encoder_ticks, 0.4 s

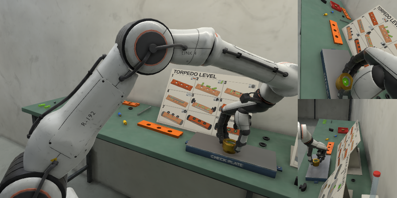R joints 20 31 74 10 93 -127, 672 -79 865, -1 0 -100, 34 94 -1, 44, tips 21 33 177, 34 99 178, 8 99 178, -15 61 80, -31 60 72. Torso joints 324. Base. Camera 13 -413 1205, 60 75 -28, 79 -62 5
2273,2404,2887,2158,3110,603,44,21,33,177,34,99,178,8,99,178,-15,61,80,-31,60,72,324,0,0,2048

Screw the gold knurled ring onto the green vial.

2266,2278,3075,2287,2801,929,30,23,56,172,33,88,175,8,87,174,-15,62,79,-31,60,72,324,0,0,2048
